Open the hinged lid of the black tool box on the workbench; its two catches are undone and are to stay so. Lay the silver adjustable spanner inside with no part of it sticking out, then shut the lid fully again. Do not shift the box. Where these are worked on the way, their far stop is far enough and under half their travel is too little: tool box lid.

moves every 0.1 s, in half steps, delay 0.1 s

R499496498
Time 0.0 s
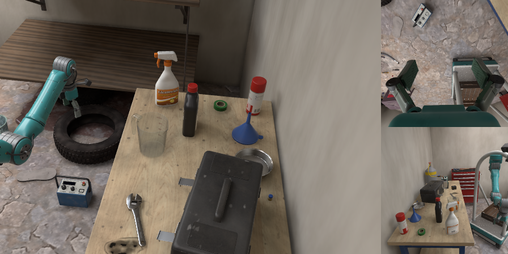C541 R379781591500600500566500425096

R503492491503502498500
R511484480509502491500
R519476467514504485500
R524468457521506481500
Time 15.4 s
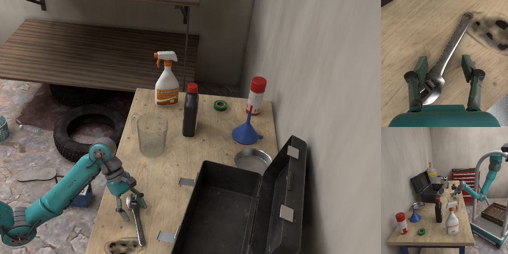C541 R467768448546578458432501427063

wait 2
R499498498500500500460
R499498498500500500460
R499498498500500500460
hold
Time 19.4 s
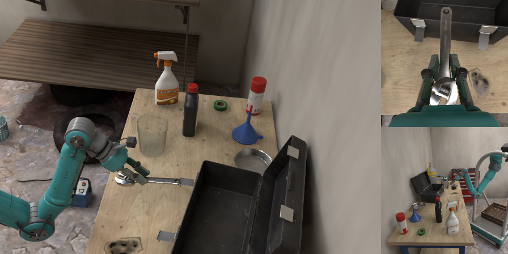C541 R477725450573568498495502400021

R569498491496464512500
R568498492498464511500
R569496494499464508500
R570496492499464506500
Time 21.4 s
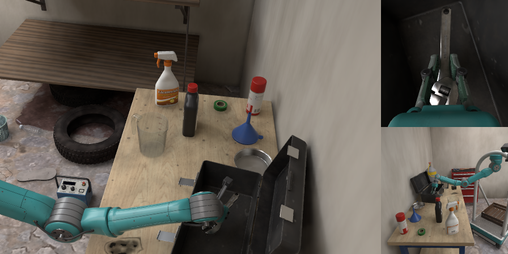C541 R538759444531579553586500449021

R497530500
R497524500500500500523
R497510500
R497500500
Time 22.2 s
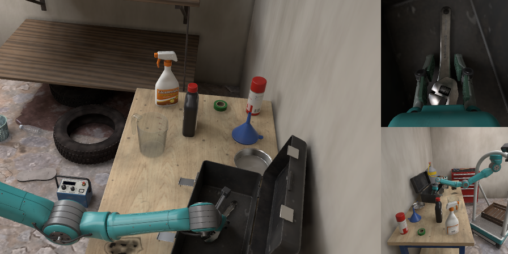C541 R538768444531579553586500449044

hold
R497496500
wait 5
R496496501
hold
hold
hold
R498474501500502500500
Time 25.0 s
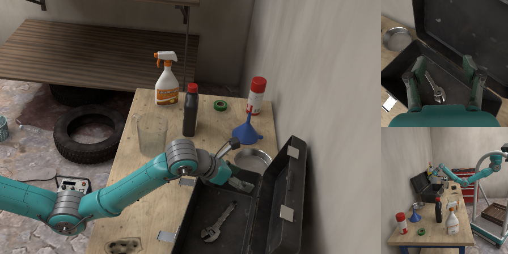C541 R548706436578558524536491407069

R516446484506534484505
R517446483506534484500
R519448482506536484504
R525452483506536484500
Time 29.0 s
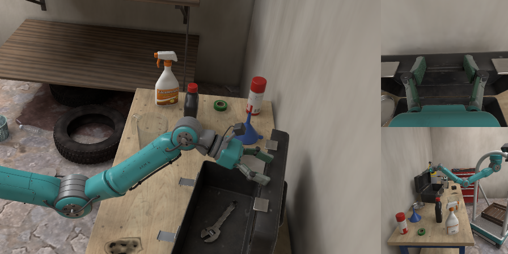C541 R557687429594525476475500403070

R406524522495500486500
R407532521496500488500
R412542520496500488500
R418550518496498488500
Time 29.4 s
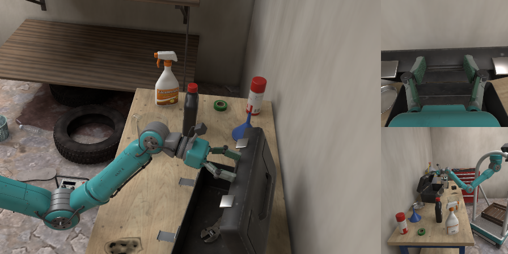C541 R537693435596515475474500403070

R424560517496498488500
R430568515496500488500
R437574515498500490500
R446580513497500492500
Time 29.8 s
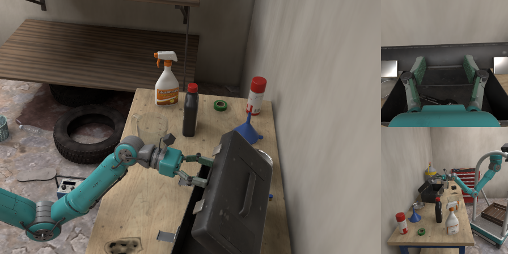C541 R520706439597504475475500403070

R456584511499500496500
R467584508
R479578505500500500500
R488568504
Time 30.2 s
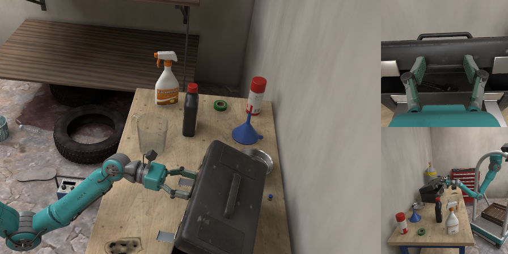C541 R510725441597500475475500403070

R494554502
R497540500
R500526500
R502514499500500500518
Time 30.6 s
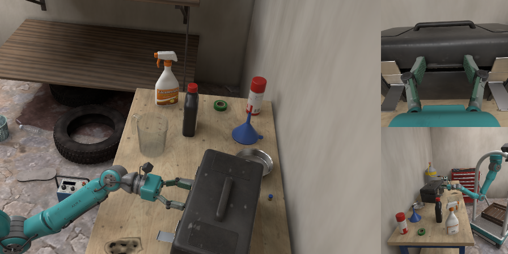C541 R507737442597500475475500403070

R502504499
hold
hold
R502498499
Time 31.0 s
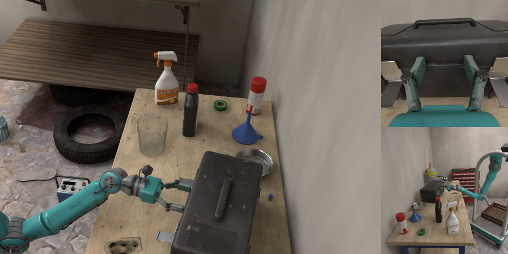C541 R507739442597500475475500403074

hold
hold
hold
R478496503
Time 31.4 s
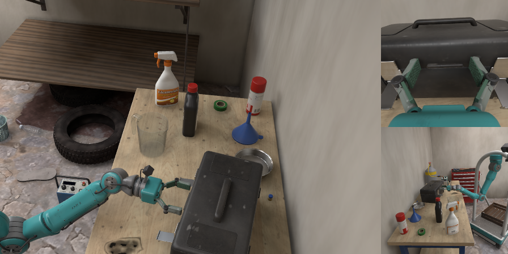C541 R508740442597500475475500403088

R457494508501500502503
R437486515502500506500
R428472519502500513506
R429462518505502521500
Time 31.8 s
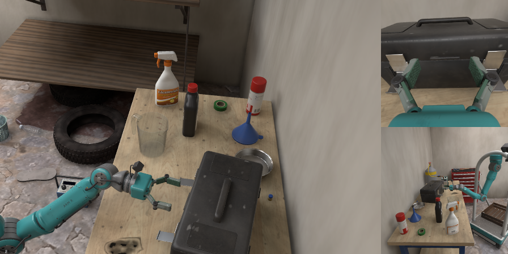C541 R498738445597504475475500403088

R439456513506502523508
R455462509505500518500
R470472506503500515500
R485484503501500509500
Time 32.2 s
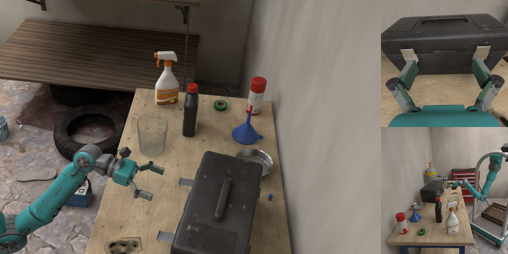C541 R486730448595518476475500403096

R493492500
hold
R499498498
hold
hold
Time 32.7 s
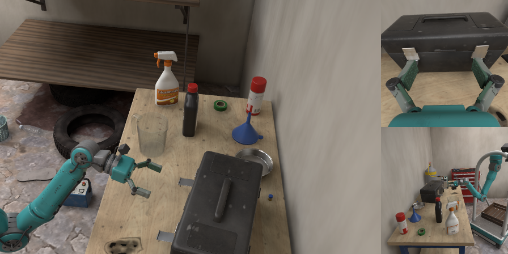C541 R485729448595521476475500403096

R499498498
R500498497
hold
hold
hold
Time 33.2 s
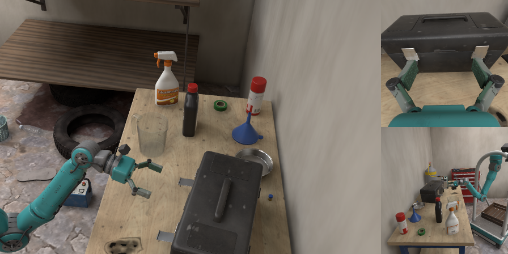C541 R485729448595521476475500403096

hold
hold
hold
hold
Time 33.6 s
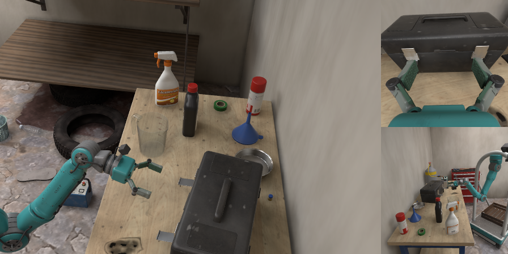C541 R485729448595521476475500403096

hold
hold
hold
hold
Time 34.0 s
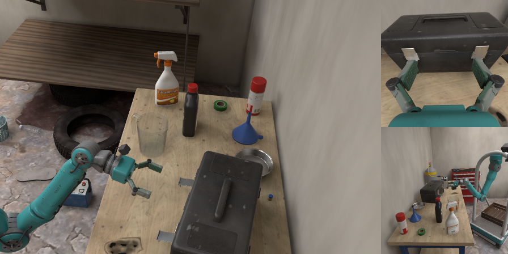C541 R485729448595521476475500403096

done
